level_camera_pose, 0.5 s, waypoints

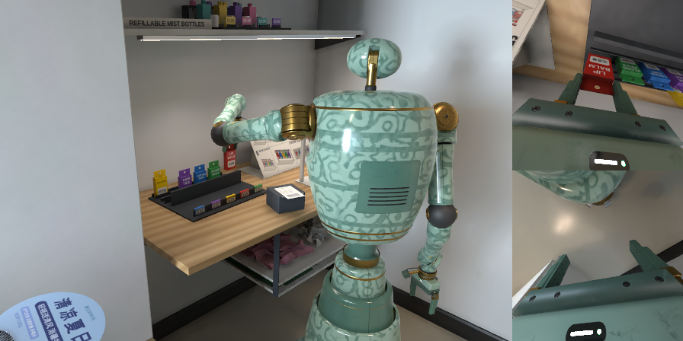R 677 1032 1363, 0 100 0, -27 0 96, 110. L -115 508 1765, -13 98 13, -70 0 -71, 54. Base. Camera 1500, 0 33 94, 100 -1 0
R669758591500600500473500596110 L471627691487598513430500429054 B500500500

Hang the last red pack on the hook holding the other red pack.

L497616684487598512429500429045
